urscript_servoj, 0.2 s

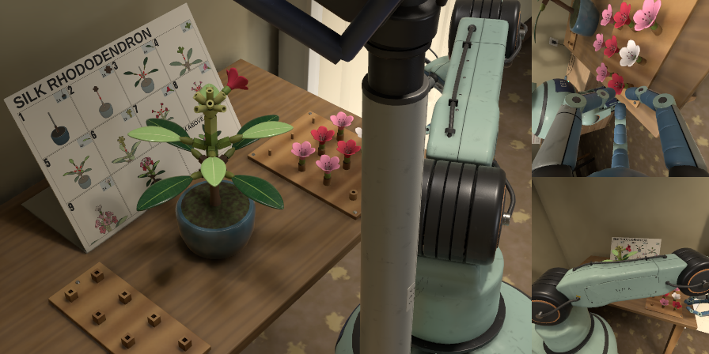R joints 66 77 44 31 106 27, 288 -432 88, 14 80 -59, -11 -58 -81, 18, tips 0 -17 147, 15 8 146, -14 8 147. Torso joints 309. Base. Camera -293 659 1016, 49 -56 -66, -75 -66 0
servoj([1.1575, 1.3425, 0.7652, 0.5397, 1.8419, 0.4718])
rq_move(223)
set_thumb([0.000, -0.017, 0.147])
set_index([0.015, 0.008, 0.146])
set_middle([-0.014, 0.008, 0.147])
set_torso([0.309])
set_base([0.000, 0.000, 0.0000])

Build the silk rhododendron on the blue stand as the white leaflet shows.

servoj([1.1605, 1.3354, 0.8203, 0.5232, 1.7870, 0.4308])
set_middle([-0.015, 0.009, 0.147])
